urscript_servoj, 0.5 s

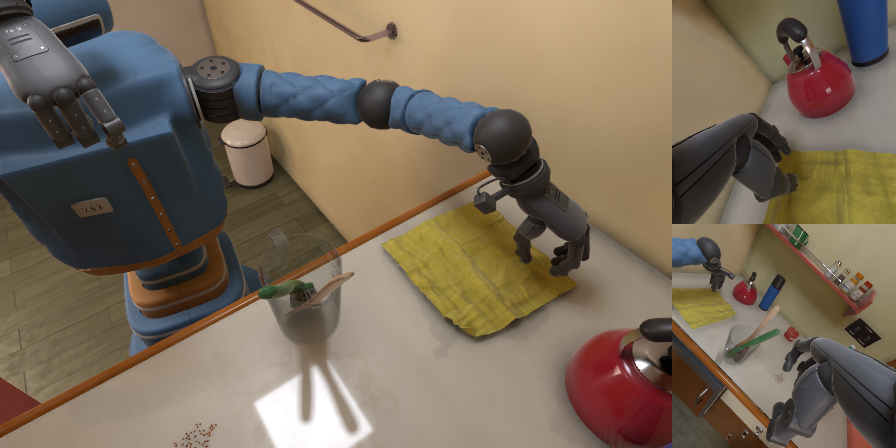R joints 146 6 -75 88 -80 94 -112, 409 81 315, 0 0 -100, 94 35 0, 28, tips 17 16 108, 27 77 109, 6 44 75, -13 40 66. L joints 90 63 -55 66 50 -82 39, 637 621 64, 1 1 -100, -74 -68 -1, 27, tips 17 -26 123, 26 -70 124, 6 -69 124, -15 -70 121. Torso joints 233. Camera 897 199 602, -64 22 -74, 38 92 -5
servoj([2.5432, 0.0987, -1.3028, 1.5360, -1.4001, 1.6464, -1.9472]) # right
rq_move(180) # right
set_thumb([0.017, 0.016, 0.108]) # right
set_index([0.027, 0.077, 0.109]) # right
set_middle([0.006, 0.044, 0.075]) # right
set_ring([-0.013, 0.040, 0.066]) # right
servoj([1.5749, 1.0964, -0.9512, 1.1593, 0.8724, -1.4226, 0.6791]) # left
rq_move(184) # left
set_thumb([0.017, -0.026, 0.123]) # left
set_index([0.026, -0.070, 0.124]) # left
set_middle([0.006, -0.069, 0.124]) # left
set_ring([-0.015, -0.070, 0.121]) # left
set_torso([0.233])

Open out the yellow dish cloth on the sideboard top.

set_middle([0.006, 0.044, 0.074]) # right
set_ring([-0.013, 0.041, 0.066]) # right
servoj([1.5783, 1.0924, -0.8532, 0.8923, 1.1907, -1.2643, -0.0692]) # left
rq_move(182) # left
set_thumb([0.017, -0.025, 0.124]) # left
set_index([0.026, -0.069, 0.125]) # left
set_middle([0.006, -0.070, 0.125]) # left
